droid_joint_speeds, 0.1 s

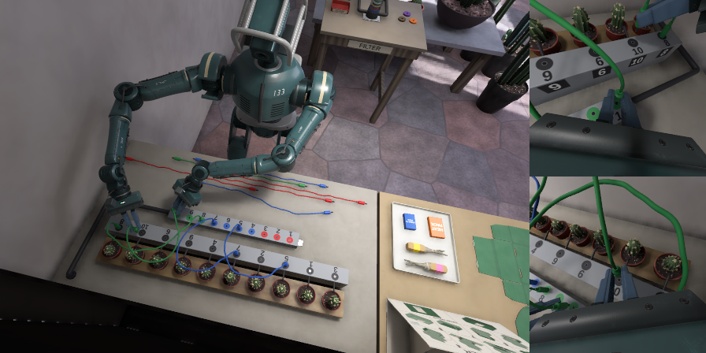R joints 92 58 -105 72 -61 37 -34, 645 -357 938, 59 38 -71, 55 -84 1, 13. L joints 80 -17 -98 60 -133 50 58, 538 -252 894, 57 -43 -70, -59 -81 1, 13. Torso joints 368. Base. Camera 897 107 1919, -49 -4 -87, -18 98 6

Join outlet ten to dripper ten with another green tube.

[0.00, 0.00, 0.00, 0.00, 0.00, 0.00, 0.00, 1.00, -0.01, 0.00, 0.00, -0.03, 0.00, -0.02, -0.02, 1.00, 0.000, 0.000, 0.000, 0.00]
